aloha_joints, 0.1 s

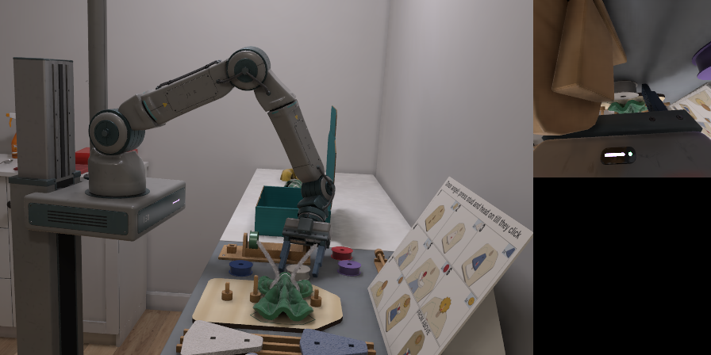R joints -1 57 9 97 -63 61 153, 563 -87 17, -8 -70 -71, 99 -11 0, 70. Torso joints 549. Base. Camera 724 -1275 454, -20 96 -18, 98 21 4
[-0.016, 1.003, 0.158, 1.702, -1.103, 1.060, 2.671, 0.64, 0.549, 0.000, 0.000, 0.000]

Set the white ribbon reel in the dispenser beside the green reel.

[-0.016, 1.004, 0.158, 1.700, -1.102, 1.061, 2.670, 0.45, 0.549, 0.000, 0.000, 0.000]
